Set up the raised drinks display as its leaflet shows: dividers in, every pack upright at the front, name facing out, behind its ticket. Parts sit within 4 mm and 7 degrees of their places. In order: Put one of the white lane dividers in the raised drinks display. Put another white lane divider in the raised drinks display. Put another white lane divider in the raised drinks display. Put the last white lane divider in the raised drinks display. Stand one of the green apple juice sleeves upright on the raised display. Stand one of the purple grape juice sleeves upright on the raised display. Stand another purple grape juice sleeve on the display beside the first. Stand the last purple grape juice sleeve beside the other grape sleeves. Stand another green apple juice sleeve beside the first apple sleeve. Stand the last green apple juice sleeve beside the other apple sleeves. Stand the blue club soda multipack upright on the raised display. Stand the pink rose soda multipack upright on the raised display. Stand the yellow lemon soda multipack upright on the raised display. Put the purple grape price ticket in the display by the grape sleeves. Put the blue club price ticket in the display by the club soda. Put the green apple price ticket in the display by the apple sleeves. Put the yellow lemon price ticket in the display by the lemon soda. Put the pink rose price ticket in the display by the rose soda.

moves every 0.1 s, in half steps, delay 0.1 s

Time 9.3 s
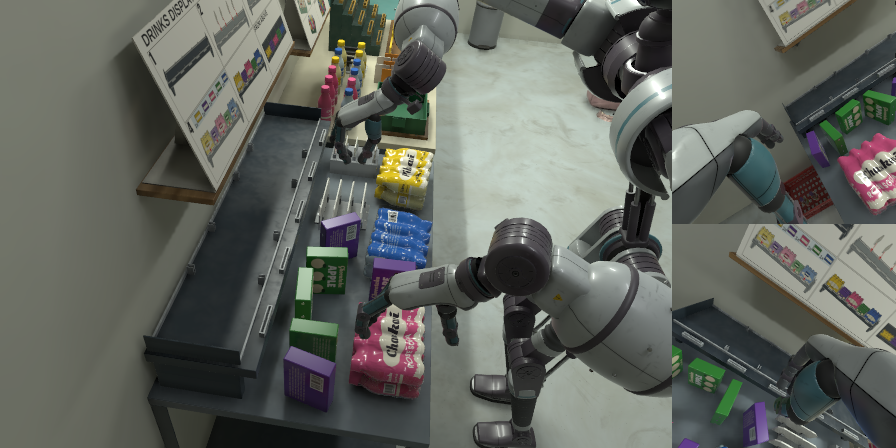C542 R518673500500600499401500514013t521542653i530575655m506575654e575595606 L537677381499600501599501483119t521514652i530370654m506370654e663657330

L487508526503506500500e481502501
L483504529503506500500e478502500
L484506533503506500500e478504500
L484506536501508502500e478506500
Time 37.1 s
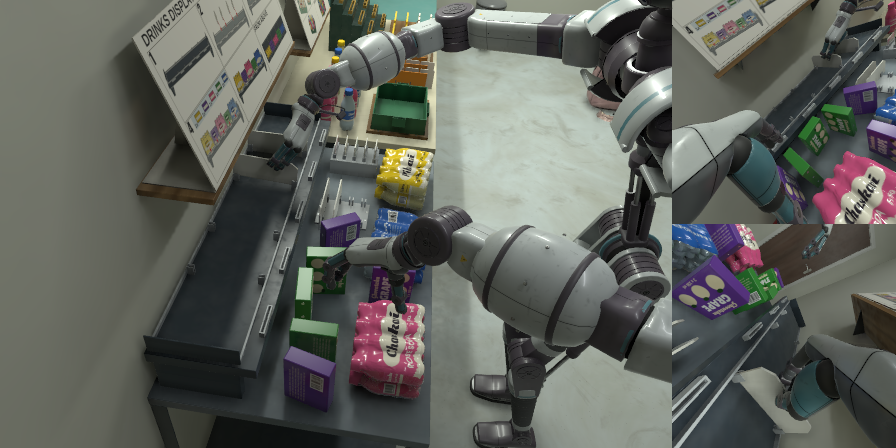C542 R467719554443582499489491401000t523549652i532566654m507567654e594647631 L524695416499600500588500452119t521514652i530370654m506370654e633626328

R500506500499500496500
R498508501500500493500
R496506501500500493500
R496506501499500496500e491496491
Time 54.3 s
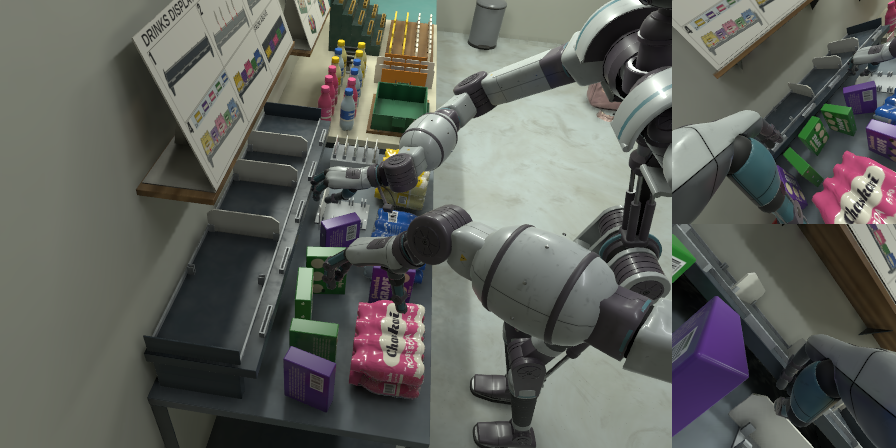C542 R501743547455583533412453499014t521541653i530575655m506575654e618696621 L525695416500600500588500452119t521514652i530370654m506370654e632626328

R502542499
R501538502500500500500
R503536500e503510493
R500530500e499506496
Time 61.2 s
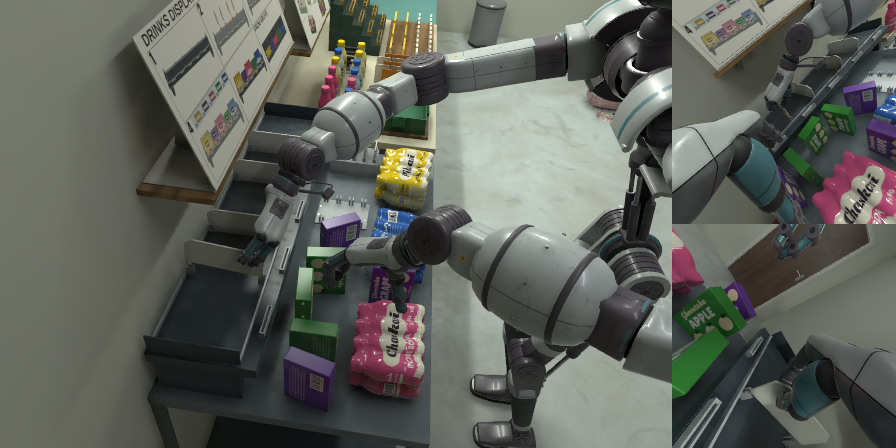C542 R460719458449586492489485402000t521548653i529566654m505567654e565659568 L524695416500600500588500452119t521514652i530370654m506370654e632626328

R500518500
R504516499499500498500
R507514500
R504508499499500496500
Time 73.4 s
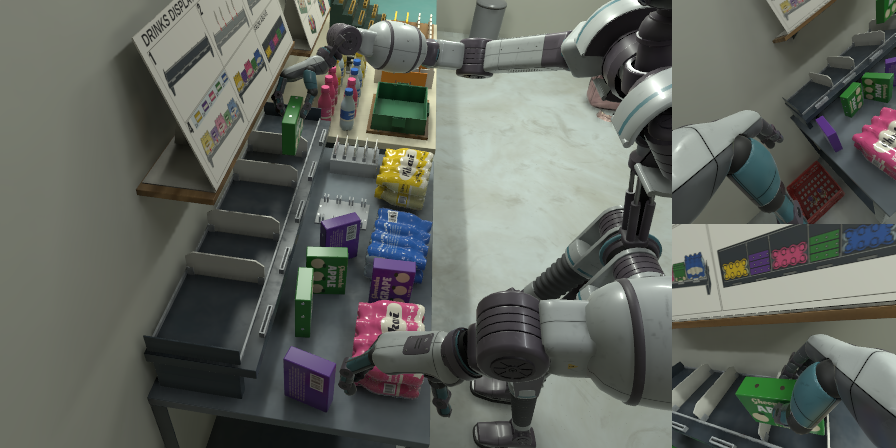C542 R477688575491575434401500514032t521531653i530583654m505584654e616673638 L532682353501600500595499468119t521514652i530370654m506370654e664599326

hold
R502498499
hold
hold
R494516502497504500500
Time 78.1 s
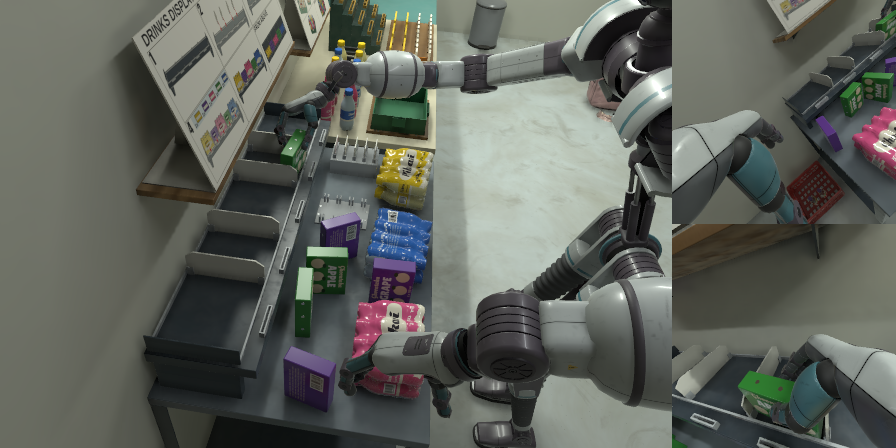C542 R478716576494573432401502511032t524531653i530583654m506583654e620683633 L532682353501600500595499468119t521514652i530370654m506370654e664599326

R506504498500500497500
R506504498
R503504498500502497500
R502504499500502497500
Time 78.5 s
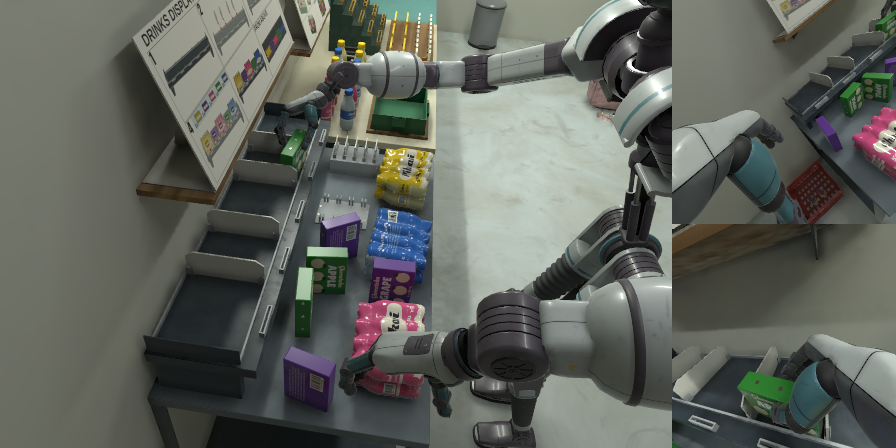C542 R478716575492573432401501514032t523531653i530583654m506583654e621684634 L532682353501600500595499468119t521514652i530370654m506370654e664599326

R502504499500502497500
R500504497500504497500
R500504497500504497500
R499504498502504499500
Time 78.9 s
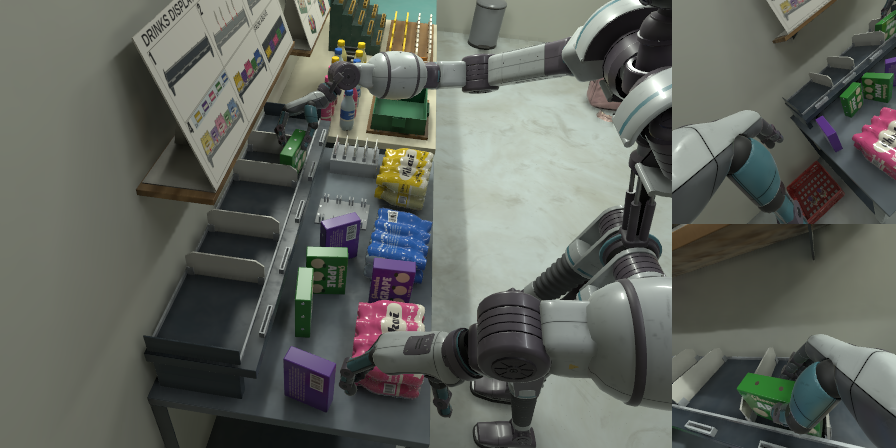C542 R478716575490573433402502517032t522531653i530583654m506583654e621684634 L532682353501600500595499468119t521514652i530370654m506370654e664599326

R499504498500506500500
R499504498500506500500
R498504497500506500500
R498502497501506502500
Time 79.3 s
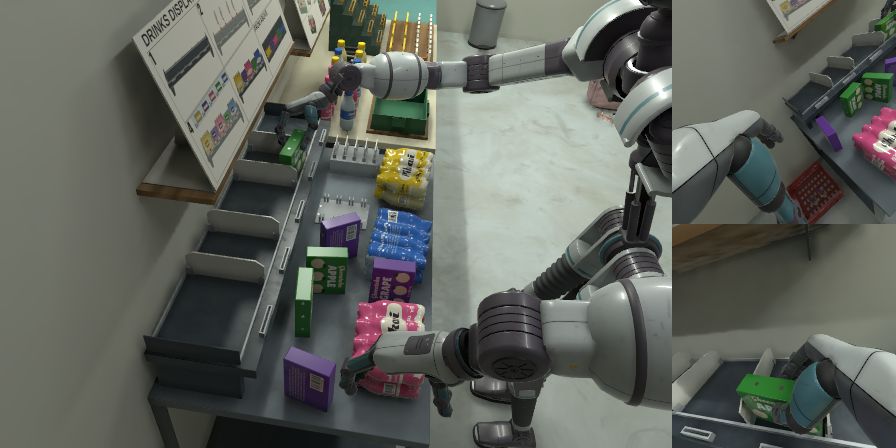C542 R477716575487573433402503522032t522532653i530583654m506584655e621684634 L532682353501600500595499468119t521514652i530370654m506370654e664599326

R498502497501506502500
R496504498501506502500
R496504498501506502500
R497504502e502498503
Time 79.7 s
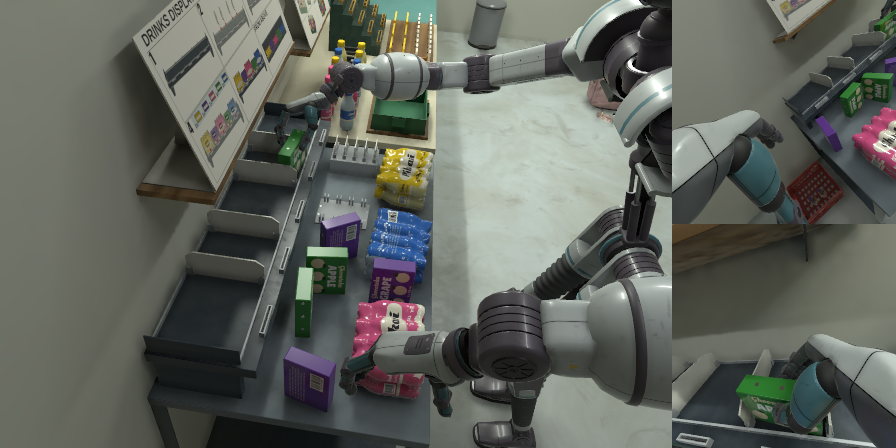C542 R477716575484574434403502525032t521532652i530584654m506584655e622684634 L532682353501600500595499468119t521514652i530370654m506370654e664599326

R498504504e501496504
R498504504
hold
hold
R498502504
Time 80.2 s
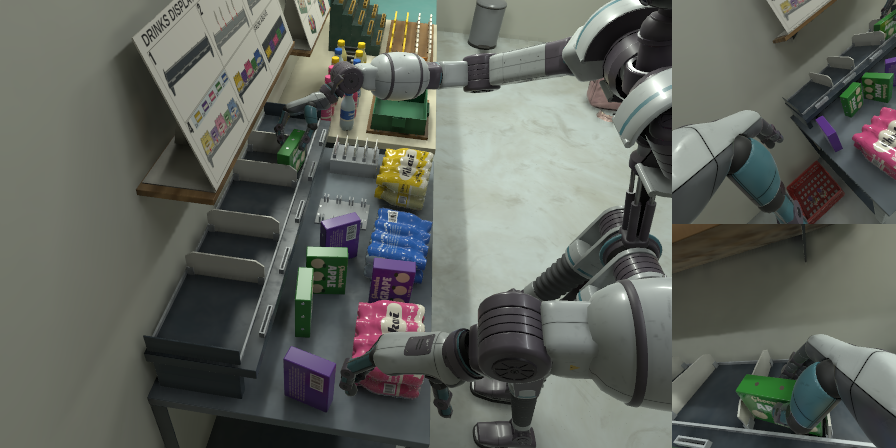C542 R477716576484574434403502526032t521532652i530584654m507584655e622684635 L532682353501600500595499468119t521514652i530370654m506370654e664599326

R496502505501496502500
R496502505500494503500
R497500507500494503500
R499500508501494502500
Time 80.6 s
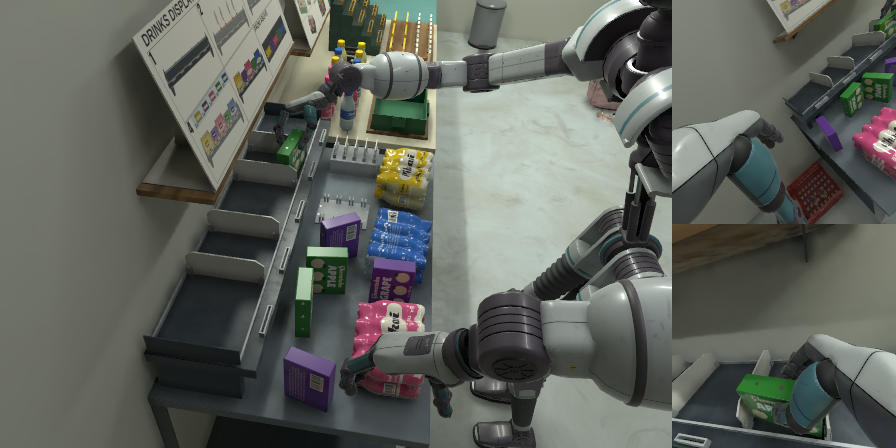C542 R476716576486573434403501523032t522532652i530584654m507584655e621683634 L532682353501600500595499468119t521514652i530370654m506370654e664599326

R500500510
R502500506500496500500
R505500504500494500500
R505500504498494501500
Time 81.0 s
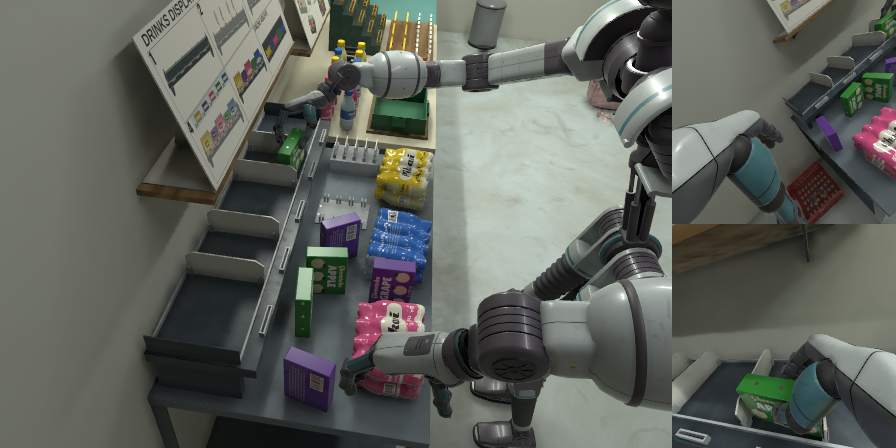C542 R477716577488574433402501519032t522532652i530584654m507584655e621683634 L532682353501600500595499468119t521514652i530370654m506370654e664599326

R505500504500494503500
R507502503500494500500
R506502501500494500500
R506502501500494500500t501534489i498475492m500486495
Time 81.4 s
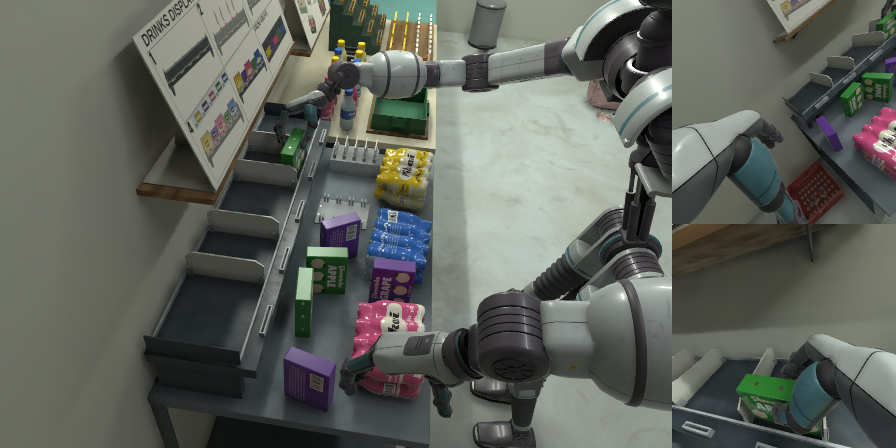C542 R478716576490573433401501515032t522532652i530584654m507584655e621683634 L532682353501600500595499468119t521514652i530370654m506370654e664599326

R504504499
hold
hold
R506504501500498497500
R507504500500496497500
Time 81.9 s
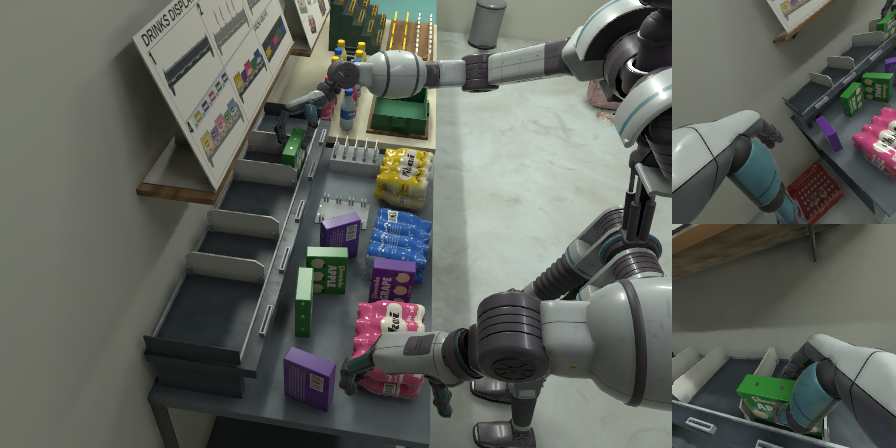C542 R478716576491573433401501513032t521532653i528584655m506584655e621683634 L532682353501600500595499468119t521514652i530370654m506370654e664599326

R507504500500496497500
R507506500
R507506500500498497500
hold
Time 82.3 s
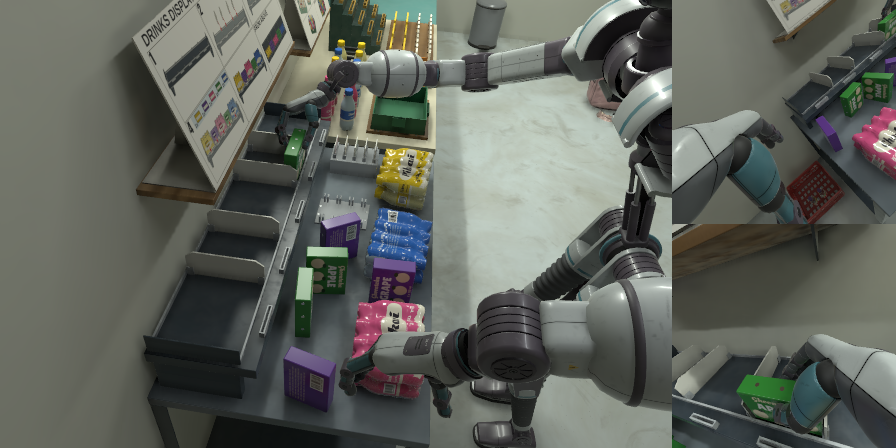C542 R479715576493573432401501511032t520532653i528584654m506584655e621683634 L532682353501600500595499468119t521514652i530370654m506370654e664599326

hold
R503506500t504534488i501476492m501485494
R503508500t503526492i501482495m501489496
Rt501509498i500494499m500496499
Rt499500500i499500500m499500500
Rt499499500i499501500m499500500
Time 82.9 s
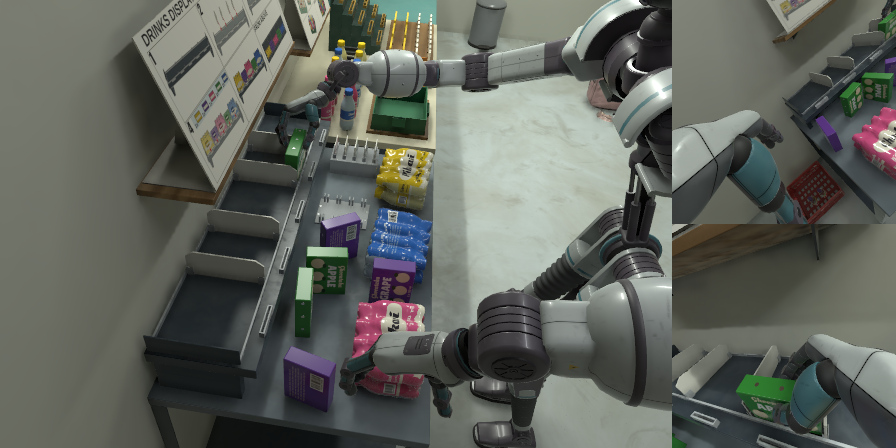C542 R479716576494573432401501511034t521531653i529585655m506585655e621683634 L532682353501600500595499468119t521514652i530370654m506370654e664599326

Rm500501500
Rt499499500i499500500
Rt500497500i499502500m500502500
Rt500493500i500506499m500506499
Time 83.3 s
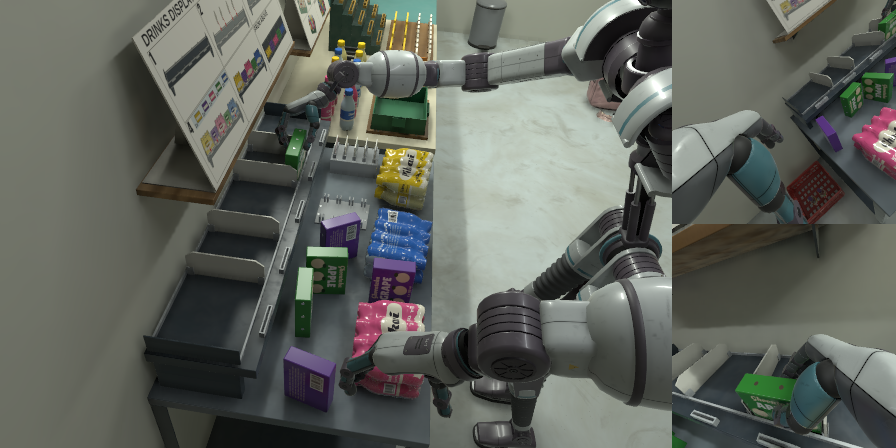C542 R480716576494574433401502511038t520529653i528587655m506587655e621683634 L532682353501600500595499468119t521514652i530370654m506370654e664599326

Rt501493500i501509499m500508499
Ri502509499m500508499
Ri502505500m500502500
Rt501500500i501499500m500499500
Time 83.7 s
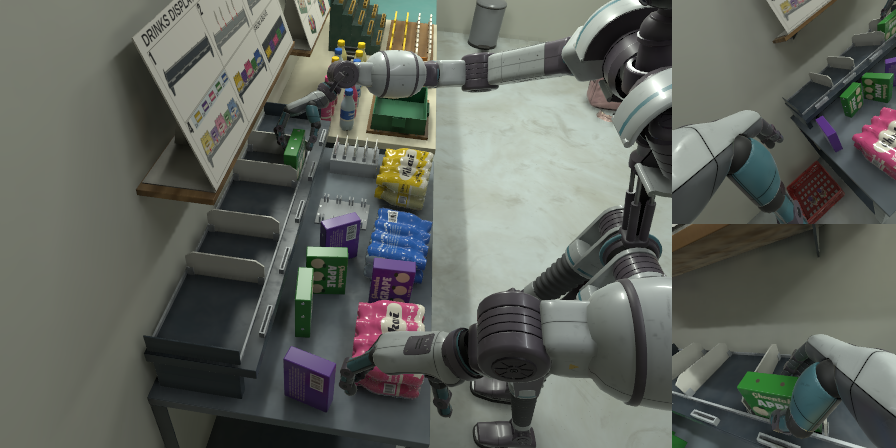C542 R480716576495574433401502511053t521522653i530597654m506595654e621683634 L532682353501600500595499468119t521514652i530370654m506370654e664599326

hold
hold
R500482500 L498504511498492501500t500497501i500503501m500503500e500502500
R500464500 L496506522498484501500t500494501i500507501m500507500
R504446499 L495508535496478501500t500490501i500510501m500510500
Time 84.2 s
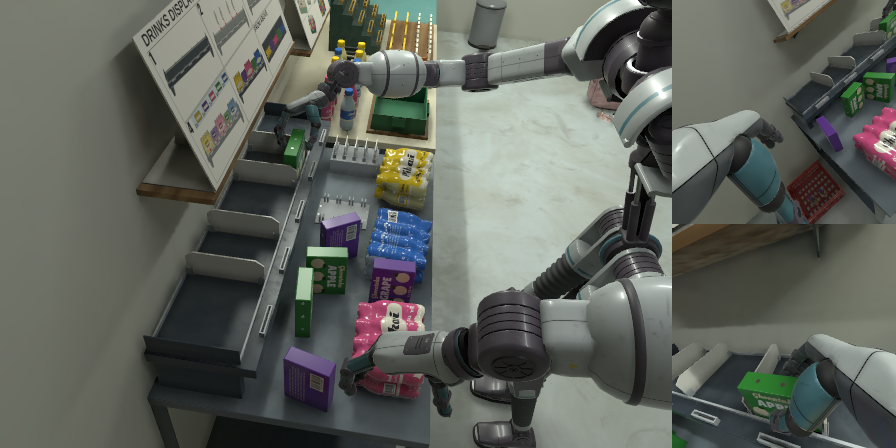C542 R480714576495574433401502511051t521523653i530594654m506594654e620682635 L532683355500600499596499472119t521512652i530372654m506371654e664599326

R509438499 L492512545494474502500t500489501i500510500m500511500
R519440499e509470523 L490516556494468502500t500489500i500510500m500511500
R529448497m500499500 L489516564493464500500t500489500i500510500m500511500
R531458495 L485518574493464500500t500490500i500510500m500511500
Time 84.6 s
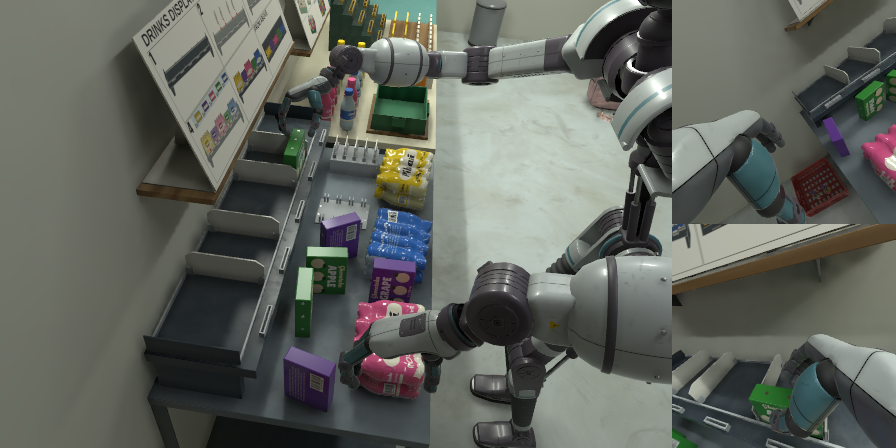C542 R483702575494574433401502511051t521523653i530594654m506594654e623676640 L530685365501600496600499493093t522499654i530386655m506385654e658601326

R525474497 L484520579493464500500t500490500i500511500m500511500
R512486496 L482522583491462501500t500489500i500511500m500511500
L480522587491462501500t500490500i500511500m500511500
L480526594492464499500t500491500i500505500m500505500
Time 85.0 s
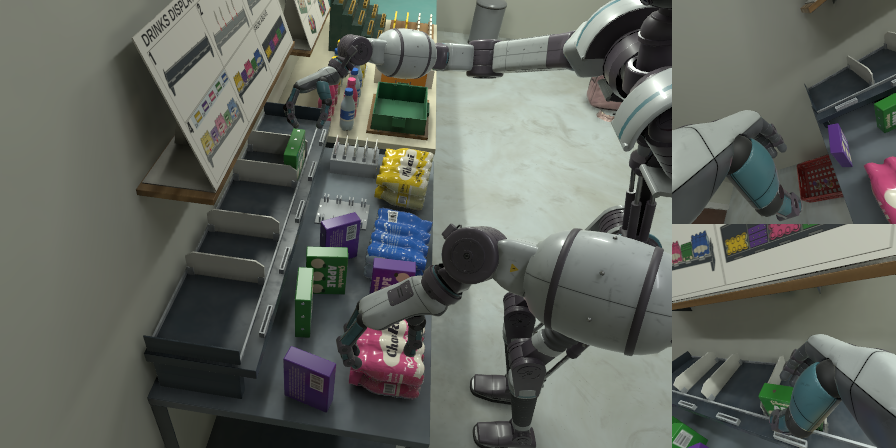C542 R487696575494574433401502511050t521523653i530594654m506593654e625675642 L527689381502600492598499520067t522486653i530399655m506398654e643615326

R498500501 L481526599493464497500t500498500i500505500m500505500
L482526600492462496500t500498500m500503500
L482526603492462496500t500502500i500501500m500501500e364618563
L481530609491464494500t500494499i500504499m500502499e362610579
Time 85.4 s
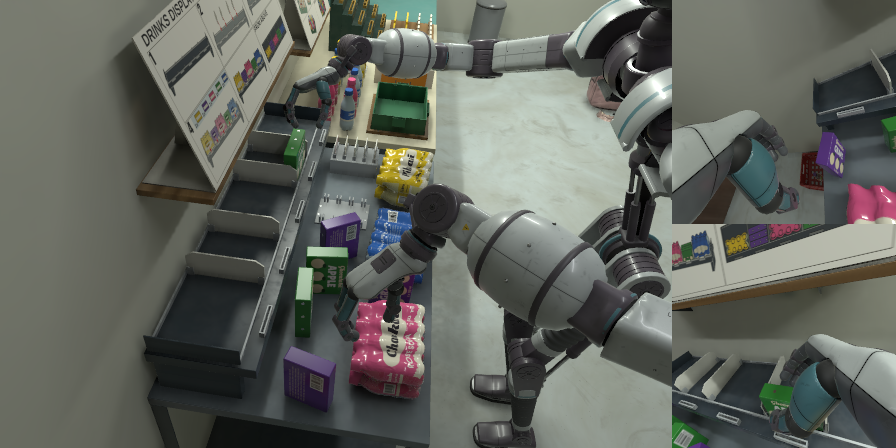C542 R487696575495574433401502511050t521523653i530594654m506593654e625675642 L523694401506599489589500546056t522481654i530405655m506405654e617640334

L481528606491466494500t500499500i500501500m500501500
L485522584494472495500t500498500i500502500
L491518560495480496500i500499500
L493514549495486496500t500499500e441518548
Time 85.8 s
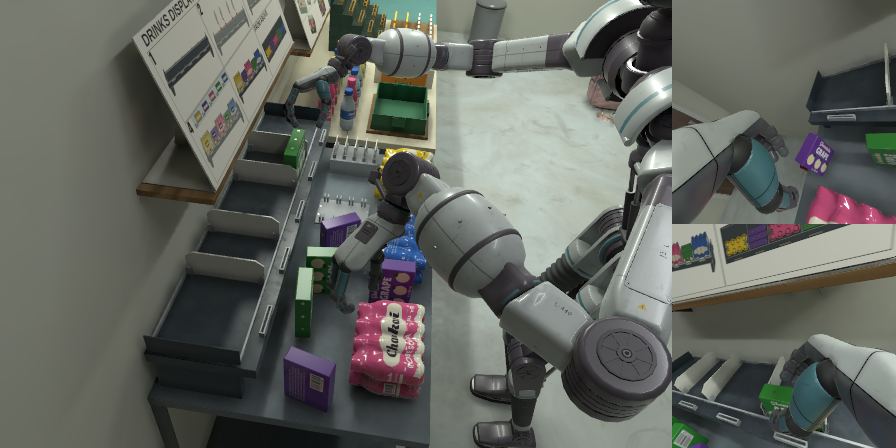C542 R487697575495574433401503510050t521523653i530594654m506593654e625675642 L520699420511599488576500566053t522479653i530407655m506406654e596656350

L494512548497486495500e437478539
L492510547498486497500e434448534
L488512550498484497500e433438537
L488514552498482497500e433438544
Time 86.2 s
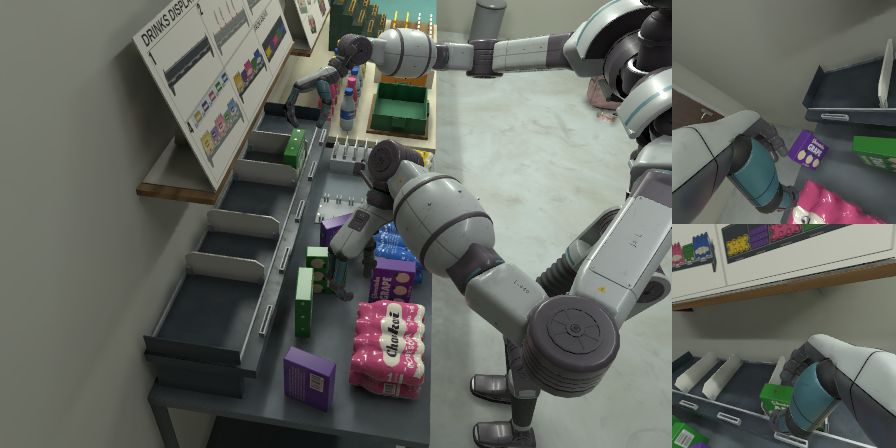C542 R487696574495574433401502510050t521523653i530594654m506593654e625675642 L518702430515598487568500573052t522478653i530406654m506406654e583648358

L488510552499482498500e435444550
L489516561498480497500e431448562
L484522579498474494500e418448589
L478520598497466495500e411450611
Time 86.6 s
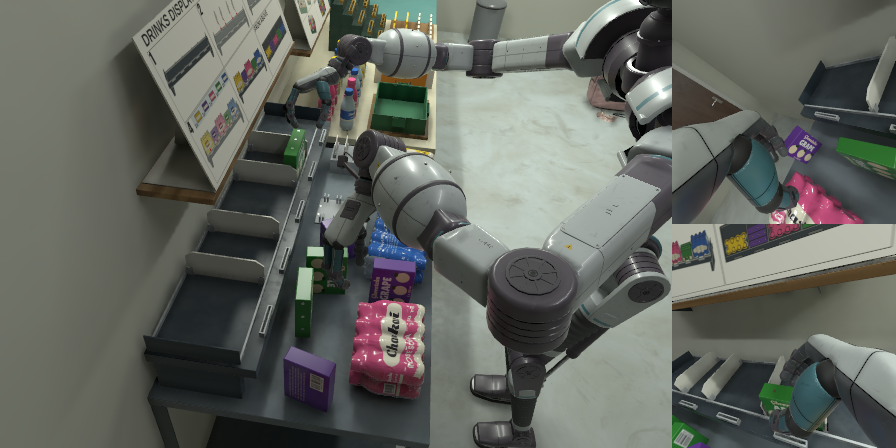C542 R487696574495574433401502510050t521523653i530594654m506593654e625675642 L516706442519597487556500583052t522478653i530406654m506406654e567636373

L478526605497464495500e417464622
L480526604498464494500e431478621
L479522600498464494500e441480619
L481524596498464494500e450474620
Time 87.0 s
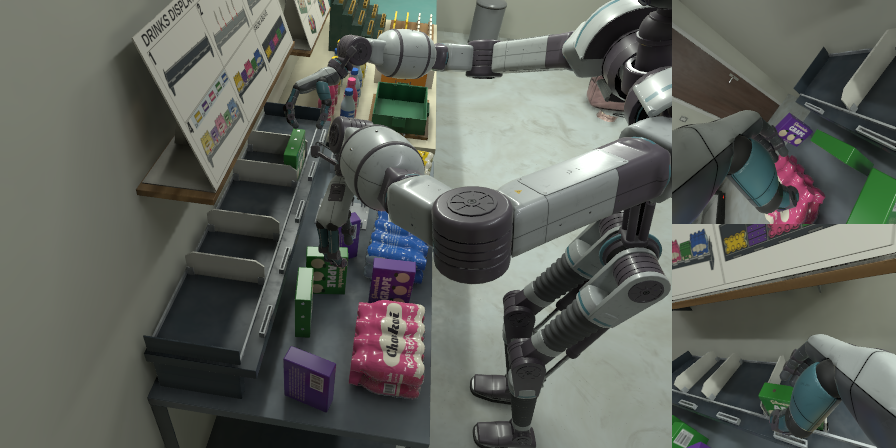C542 R487696575495574432401502511050t521523653i530594654m506593654e625675642 L512711464526596492531500595052t522478653i530406654m506406654e551630399

L484528592500464493500e457468620
L482520590501464494500e467462618
L483520585501464494500e476470612
L484522579501464494500e483482605
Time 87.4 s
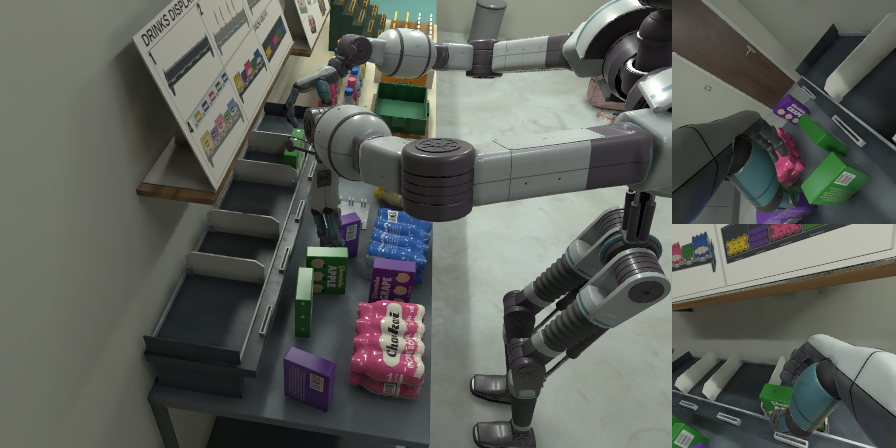C542 R487696575495574433401502510050t521523653i530594654m506593654e625675642 L508716484532595499504500600052t522478653i530406654m506406654e544623424

L485520574501464494500e488490598
L486516568501464494500e493498588
L486514561501464494500e498518570
L489516554504466495500e501534553
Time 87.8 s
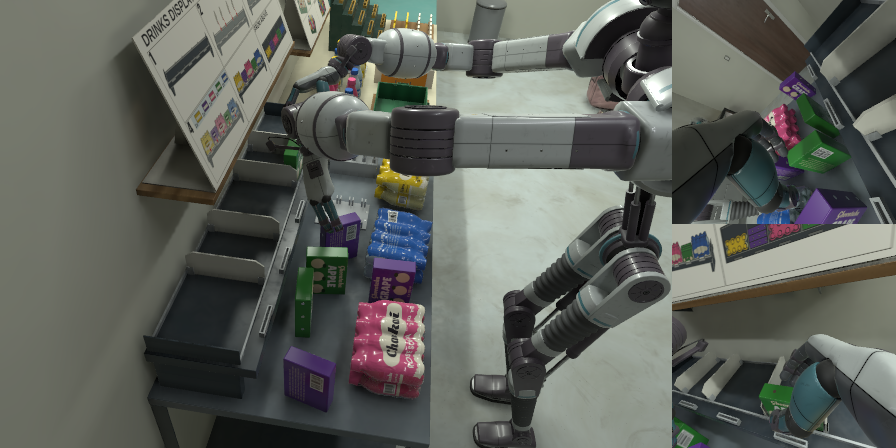C542 R487696575495574433401502510050t521523653i530594654m506593654e625675642 L505720500535593508477501597052t522478653i530406654m506406654e542624443

L492518545504470495500e503534539
L493520532502478496500
L499534516500488497500
L499530506
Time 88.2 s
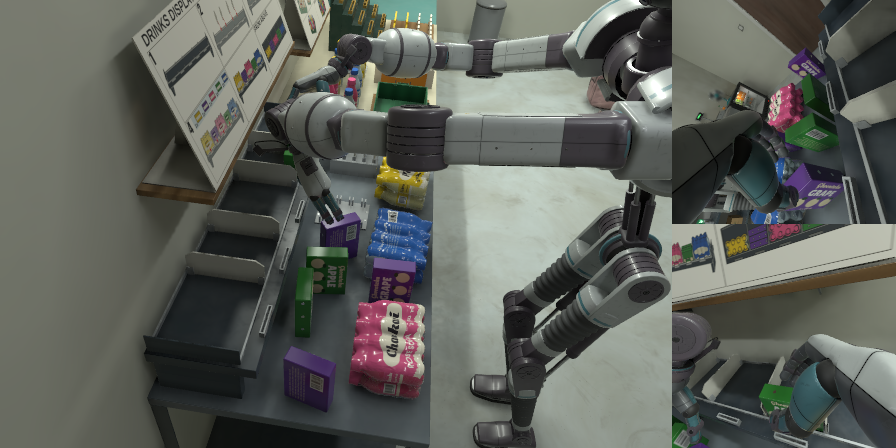C542 R487697575495574433401502511050t521523653i530594654m506593654e625675642 L504725509537592516458501591052t522478653i530406654m506406654e543632451

L501516502
hold
hold
L499500498
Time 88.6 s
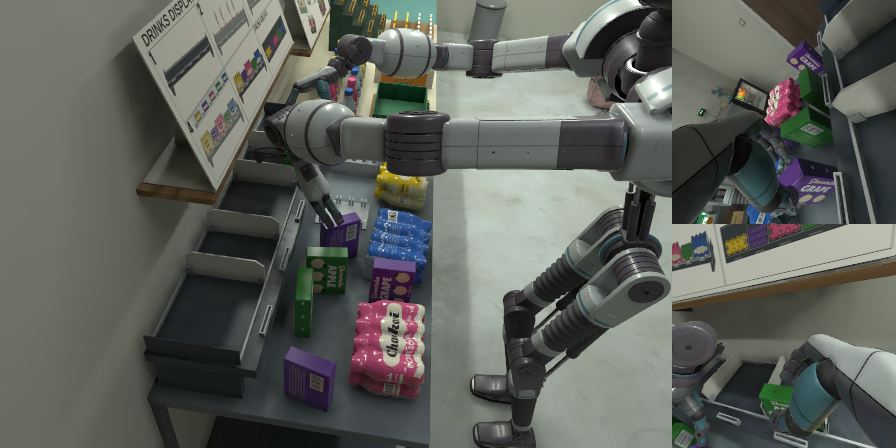C542 R487696575495574433401502511050t521523653i530594654m506593654e625675642 L504728509536592516458501591052t522478653i530406654m506406654e543633451

L500508497
L503524498500498503500
L507542495
L507558495
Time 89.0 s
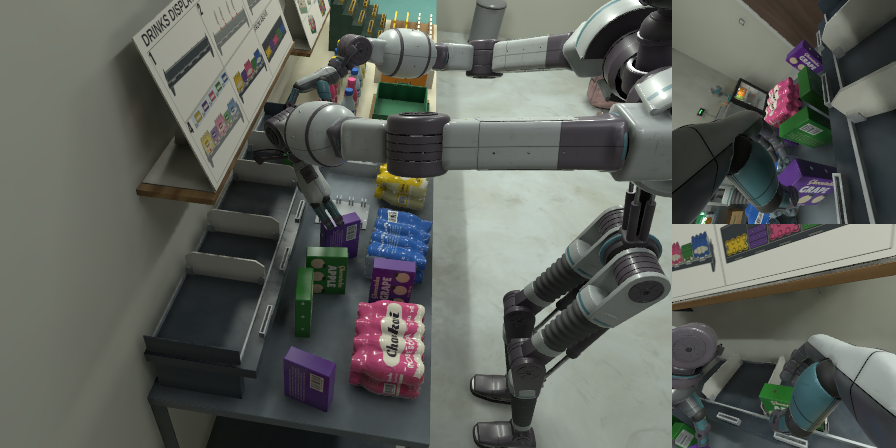C542 R487696575495574433401502511050t521523653i530594654m506593654e625675642 L504731509535592517457500590052t522478653i530406654m506406654e543635451

L503568498
L503568500e508536521
L500560500500500503500
L500546500
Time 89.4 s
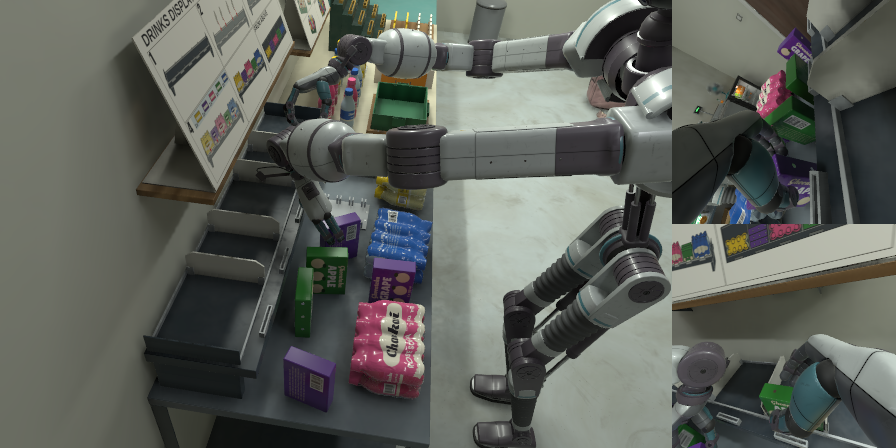C542 R487696575495574433401502511050t521523653i530594654m506593654e625675642 L505745508535592517457500590052t522478653i530406654m506406654e545644455

L502534499
L500516500
L500504500
hold
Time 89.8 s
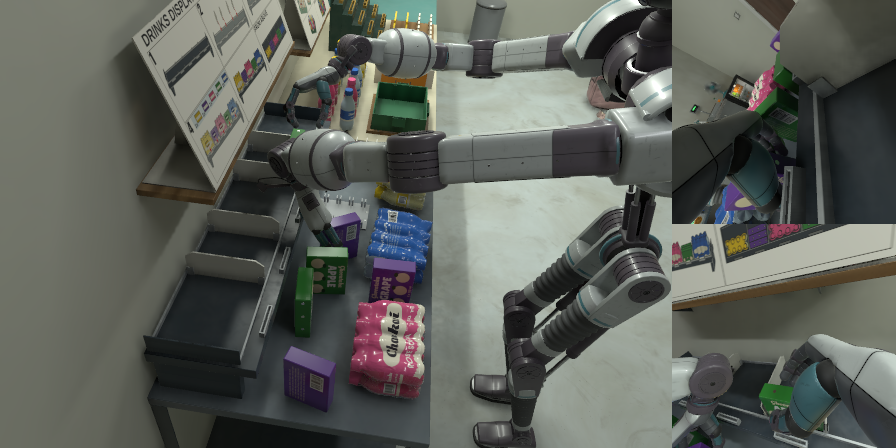C542 R487696575495574433401502511050t521523653i530594654m506593654e625675642 L505751508534592517457500590052t522478653i530406654m506406654e546647457

hold
Lt500497500i500502500m500503500
Lt500495500i500505500m500505500
Lm500505500
Lt500496500i500504500m500505500
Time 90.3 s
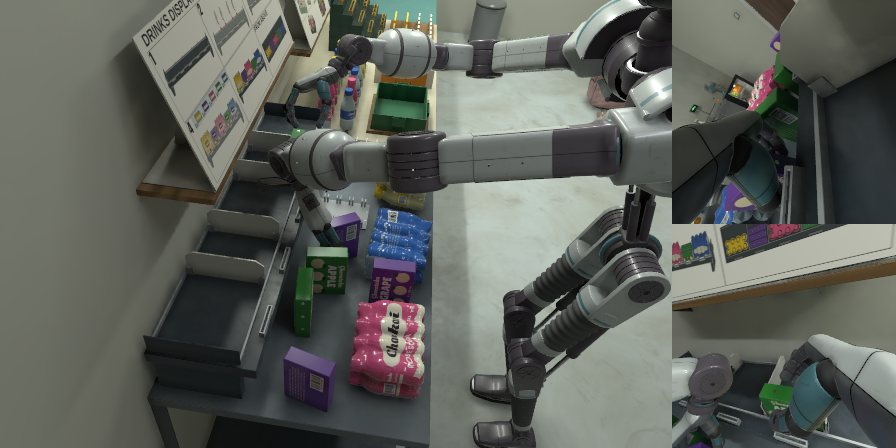C542 R487696575495574433401502511050t521523653i530594654m506593654e625675642 L505751508534592516457500590046t522475653i530409654m506409654e546647456

Lt500496500i500504500m500505500
Lt500496500i500504500m500505500
Lt500496500i500504500m500505500
Lt499496500i500504500m500499500
